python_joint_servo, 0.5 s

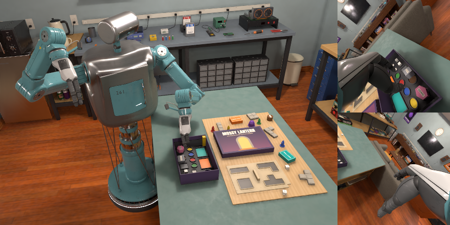R joints 114 45 -50 92 76 -115 39, 489 -287 474, 0 0 -100, 100 0 0, 96, tips 15 -12 123, 21 106 124, 4 106 125. L joints 52 24 -37 103 36 -90 20, 545 133 110, -4 4 -100, -92 38 6, 27, tips 15 -18 125, 15 -76 126, 7 -43 74. Torso joints 309. Base. Camera 1437 -329 958, -76 33 -56, 44 90 -6
right.servo_j([1.988, 0.792, -0.878, 1.608, 1.318, -2.002, 0.672])
right.gripper.move(0.096)
right.move_thumb(0.015, -0.012, 0.123)
right.move_index(0.021, 0.106, 0.124)
right.move_middle(0.004, 0.106, 0.125)
left.servo_j([0.905, 0.417, -0.651, 1.794, 0.620, -1.578, 0.353])
left.gripper.move(0.027)
left.move_thumb(0.015, -0.018, 0.125)
left.move_index(0.015, -0.076, 0.126)
left.move_middle(0.007, -0.043, 0.074)
torso.move(0.309)
base.move(0.000, 0.000, 0.000)

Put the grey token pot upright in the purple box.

left.servo_j([1.077, 0.212, -0.742, 1.370, 0.637, -1.649, 0.303])
left.move_thumb(0.015, -0.017, 0.125)
